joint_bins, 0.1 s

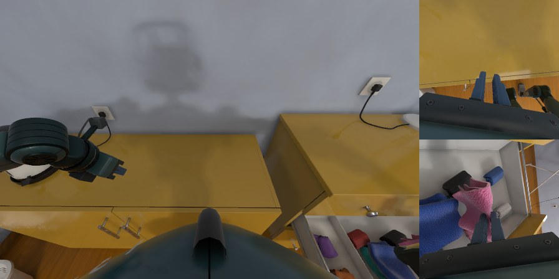R joints 49 80 -127 58 26 -20 65, 182 -814 180, 8 -68 -73, -7 -74 67, 9. L joints 78 80 -77 143 70 -82 44, 354 272 449, 38 -1 -93, -31 -94 -12, 15. Torso joints 429. Base. Head 0 43. Camera 112 0 799, 73 0 -68, 0 -100 0

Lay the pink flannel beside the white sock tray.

117 123 134 121 119 132 141 13 128 128 128 128 128 128 128 34 128 128 128 128 128 128
